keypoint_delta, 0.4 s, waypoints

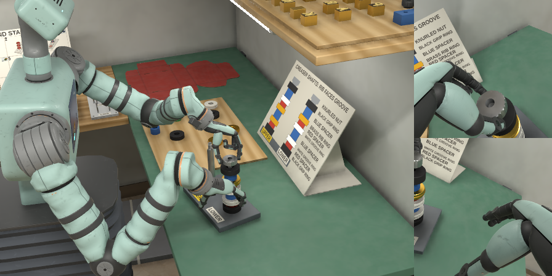R -12 799 1093, -5 94 34, 99 0 14, 81, tips 13 -10 103, 18 89 104, 3 90 105. L 18 776 1267, 12 93 -35, -95 1 -31, 26, tips 13 -12 105, 13 -63 106, 5 -37 53. Base. Camera 1765, -3 49 87, 100 6 0

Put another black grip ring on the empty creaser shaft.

R500500501500500499500500499t500500500 L449475629468499496515499499t500514500i500482500m500501509 B500500500
